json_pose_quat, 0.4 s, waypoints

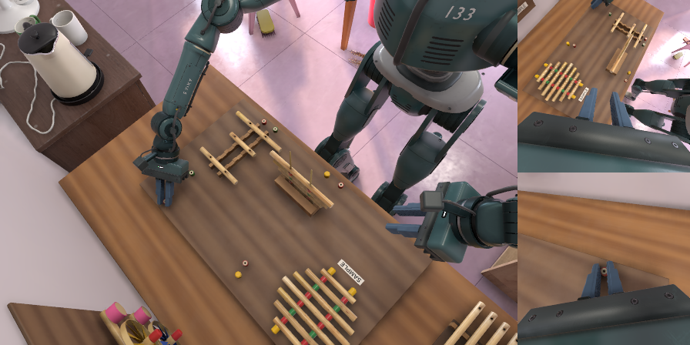R 709 -251 858, 60 34 -72, 50 -87 0, 13. L 430 213 1116, 17 -55 -82, -95 -30 0, 25. Base. Camera 679 217 1721, -21 -36 -91, -72 68 -10
{"right": {"position": [0.709, -0.251, 0.858], "rotation": [0.096, -0.896, -0.238, -0.362], "gripper": 0.013}, "left": {"position": [0.430, 0.213, 1.116], "rotation": [0.178, 0.769, -0.564, 0.244], "gripper": 0.025}, "base": [0.000, 0.000, 0.000]}

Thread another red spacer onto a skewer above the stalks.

{"right": {"position": [0.702, -0.252, 0.873], "gripper": 0.000}}
